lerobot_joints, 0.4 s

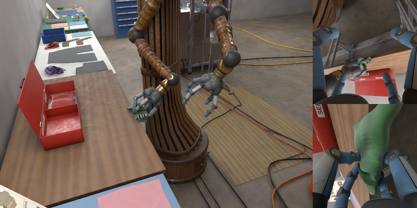R joints 9 -42 16 110 -40 -89 -15, -5 -550 867, -52 -62 -58, 82 -19 -54, 26, tips 0 -24 176, 21 4 175, 5 22 176, -19 -3 175. L joints -52 55 -37 26 61 -82 -147, 331 -480 983, -50 -14 -86, 78 -51 -37, 160, tips 0 89 179, 90 0 179, 0 -90 179, -90 0 179. Torso joints 601. Base. Camera 654 -1505 1599, -42 75 -51, 88 47 -3
{"right_j1.pos": 8.7, "right_j2.pos": -42.5, "right_j3.pos": 15.8, "right_j4.pos": 109.6, "right_j5.pos": -40.2, "right_j6.pos": -89.4, "right_j7.pos": -15.0, "right_grip.pos": 13, "right_thumb_x.pos": 0.0, "right_thumb_y.pos": -23.6, "right_thumb_z.pos": 175.5, "right_index_x.pos": 20.9, "right_index_y.pos": 3.9, "right_index_z.pos": 174.8, "right_middle_x.pos": 5.5, "right_middle_y.pos": 22.4, "right_middle_z.pos": 175.8, "right_ring_x.pos": -19.4, "right_ring_y.pos": -3.0, "right_ring_z.pos": 174.7, "left_j1.pos": -51.9, "left_j2.pos": 55.4, "left_j3.pos": -36.5, "left_j4.pos": 26.2, "left_j5.pos": 61.3, "left_j6.pos": -82.3, "left_j7.pos": -146.9, "left_grip.pos": 82, "left_thumb_x.pos": 0.0, "left_thumb_y.pos": 89.4, "left_thumb_z.pos": 178.5, "left_index_x.pos": 89.6, "left_index_y.pos": 0.1, "left_index_z.pos": 178.9, "left_middle_x.pos": 0.0, "left_middle_y.pos": -89.9, "left_middle_z.pos": 178.7, "left_ring_x.pos": -90.1, "left_ring_y.pos": 0.0, "left_ring_z.pos": 179.1, "t1.pos": 600.8, "forward.pos": 0.0, "left.pos": 0.0, "turn_left.pos": 0.0}

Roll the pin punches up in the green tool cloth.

{"right_j1.pos": 9.4, "right_j2.pos": -44.0, "right_j3.pos": 15.1, "right_j4.pos": 112.2, "right_j5.pos": -41.1, "right_j6.pos": -88.8, "right_j7.pos": -13.1, "right_grip.pos": 6, "right_thumb_x.pos": 0.0, "right_thumb_y.pos": -15.6, "right_thumb_z.pos": 172.5, "right_index_x.pos": 9.0, "right_index_y.pos": -0.2, "right_index_z.pos": 168.8, "right_middle_x.pos": -0.2, "right_middle_y.pos": 9.1, "right_middle_z.pos": 169.1, "right_ring_x.pos": -8.3, "right_ring_y.pos": 0.3, "right_ring_z.pos": 169.0, "left_j1.pos": -51.9, "left_j2.pos": 55.4, "left_j3.pos": -36.5, "left_j4.pos": 26.2, "left_j5.pos": 61.3, "left_j6.pos": -82.3, "left_j7.pos": -146.9, "left_grip.pos": 82, "left_thumb_x.pos": 0.0, "left_thumb_y.pos": 89.6, "left_thumb_z.pos": 178.5, "left_index_x.pos": 90.2, "left_index_y.pos": 0.1, "left_index_z.pos": 178.4, "left_middle_x.pos": 0.0, "left_middle_y.pos": -89.4, "left_middle_z.pos": 178.5, "left_ring_x.pos": -90.2, "left_ring_y.pos": 0.0, "left_ring_z.pos": 178.5, "t1.pos": 601.1, "forward.pos": -0.1, "left.pos": -0.1, "turn_left.pos": 0.0}
